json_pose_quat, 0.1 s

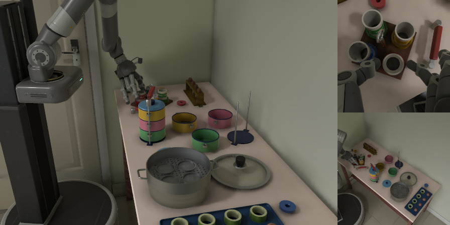R 406 263 73, 49 -10 -87, -21 -98 0, 58, tips 0 -42 176, 30 102 173, 0 39 178, -30 102 173. Base. Camera 700 -1322 707, -8 90 -43, 100 9 -1
{"arm": {"position": [0.406, 0.263, 0.073], "rotation": [0.025, 0.961, -0.102, 0.257], "gripper": 0.058, "thumb": [0.000, -0.042, 0.176], "index": [0.030, 0.102, 0.173], "middle": [0.000, 0.039, 0.178], "ring": [-0.030, 0.102, 0.173]}, "base": [0.000, 0.000, 0.000]}

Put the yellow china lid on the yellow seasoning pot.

{"arm": {"position": [0.409, 0.266, 0.099], "rotation": [0.027, 0.962, -0.092, 0.255], "gripper": 0.071, "thumb": [0.000, -0.049, 0.176], "index": [0.030, 0.121, 0.160], "middle": [0.000, 0.046, 0.178], "ring": [-0.030, 0.122, 0.159]}}
